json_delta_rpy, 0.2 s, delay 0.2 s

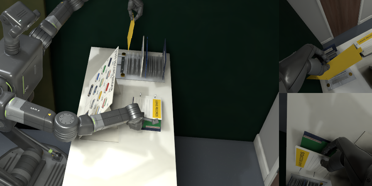R 615 107 70, 5 94 -34, -6 -33 -94, 10, tips 15 33 124, 24 57 126, 7 59 126, -10 43 56, -22 42 51. L 440 522 353, -4 -23 -97, -97 -21 9, 0, tips 15 -42 124, 24 -54 125, 6 -53 125, -10 -42 56, -22 -41 51. Base. Camera 794 -1130 1383, -12 72 -68, 97 24 9

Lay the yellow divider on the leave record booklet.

{"right": {"position": {"x": -5.2, "y": -10.8, "z": 37.6}, "rotation": {"roll": 3.1, "pitch": -1.4, "yaw": 4.3}, "grip": 0.38, "thumb": {"thumb_x": 0.0, "thumb_y": 2.7, "thumb_z": 1.1}, "index": {"index_x": 0.0, "index_y": -0.2, "index_z": 0.7}, "ring": {"ring_x": 0.1, "ring_y": -0.3, "ring_z": 4.5}, "little": {"little_x": 0.9, "little_y": -1.3, "little_z": 3.0}}, "left": {"position": {"x": -16.1, "y": -33.7, "z": 14.5}, "rotation": {"roll": -11.0, "pitch": 4.6, "yaw": 3.0}}}
